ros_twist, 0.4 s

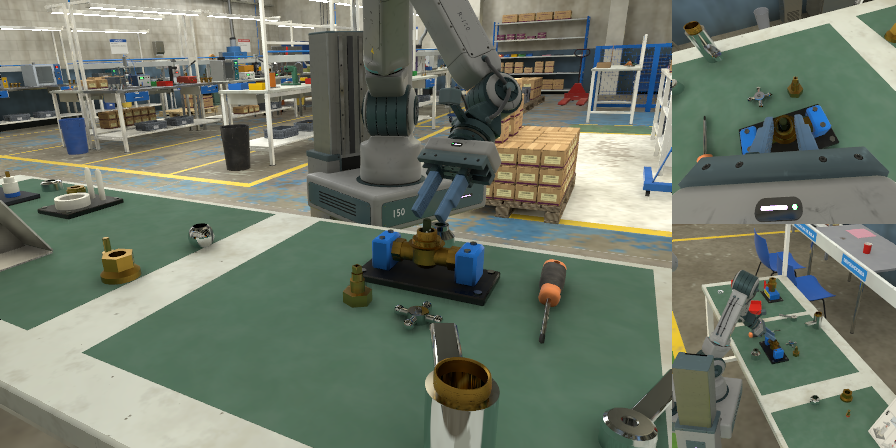R 455 -243 108, 17 -74 -65, -98 -22 0, 30. Base. Camera 964 -731 325, -80 51 -32, 54 84 -4

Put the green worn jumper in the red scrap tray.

twist: {linear: {x: 0.003, y: -0.014, z: -0.016}, angular: {x: 0.00, y: 0.00, z: 0.00}}
gripper: {position: 0.030}
cmd_vel: {linear: {x: 0.000, y: 0.000}, angular: {z: 0.000}}
